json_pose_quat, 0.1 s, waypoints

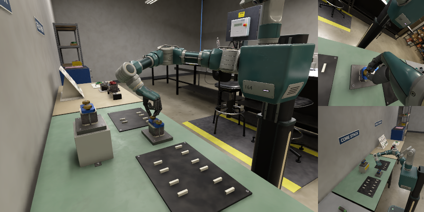R 452 -258 101, -1 0 -100, -87 49 1, 6, tips 15 36 125, 23 57 126, 6 57 126, -10 40 66, -21 39 60. Base. Camera 781 460 390, -43 -85 -31, -89 46 -3
{"arm": {"position": [0.452, -0.258, 0.101], "rotation": [0.001, 0.504, -0.864, -0.003], "gripper": 0.006, "thumb": [0.015, 0.036, 0.125], "index": [0.023, 0.057, 0.126], "middle": [0.006, 0.057, 0.126], "ring": [-0.010, 0.040, 0.066], "little": [-0.021, 0.039, 0.060]}, "base": [0.000, 0.000, 0.000]}

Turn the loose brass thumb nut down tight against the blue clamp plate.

{"arm": {"position": [0.451, -0.257, 0.093], "rotation": [0.007, 0.649, -0.761, -0.001], "gripper": 0.007, "thumb": [0.015, 0.036, 0.124], "ring": [-0.010, 0.040, 0.064]}, "base": [0.000, 0.000, 0.001]}
